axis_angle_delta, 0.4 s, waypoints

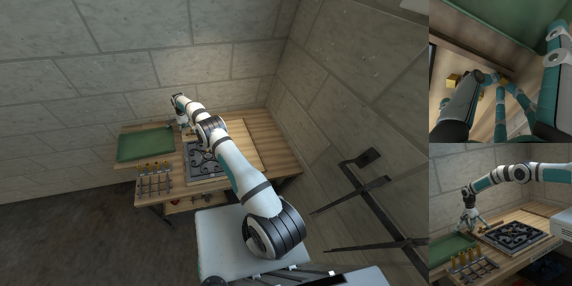R 792 249 37, 11 4 -99, 91 -40 9, 16, tips 0 -16 146, 107 -35 134, 10 14 147, -8 12 145, -108 -35 134. Base. Camera 17 175 854, 59 -11 -80, -18 -98 0

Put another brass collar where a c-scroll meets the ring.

position: 0.0 0.0 2.0; gripper: 1.3; thumb: 0.0 0.1 -0.1; index: -0.4 0.2 0.3; middle: -0.2 -0.3 -0.1; ring: 0.0 0.0 0.0; little: 0.6 0.2 0.4
